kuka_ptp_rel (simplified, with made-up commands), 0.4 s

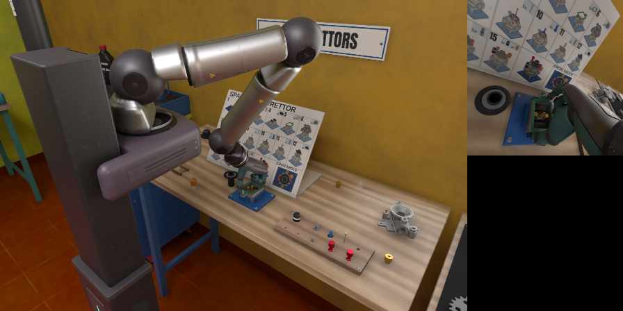R joints 42 81 26 127 12 -62 -33, 390 -53 45, 0 1 -100, 93 -36 0, 46, tips 15 4 124, 15 87 125, 7 43 68, -10 41 61, -22 40 55. Torso joints 913. Base. Camera -316 -592 657, 66 58 -48, 65 -76 -2

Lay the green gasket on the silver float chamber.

PTP_REL {A1 0.03, A2 -0.24, A3 0.04, A4 0.29, A5 0.08, A6 -0.05, A7 0.03}
GRIP(49.4)
SET_thumb({thumb_x -0.5, thumb_y -7.6, thumb_z -0.3})
SET_index({index_x -0.2, index_y 7.9, index_z -0.2})
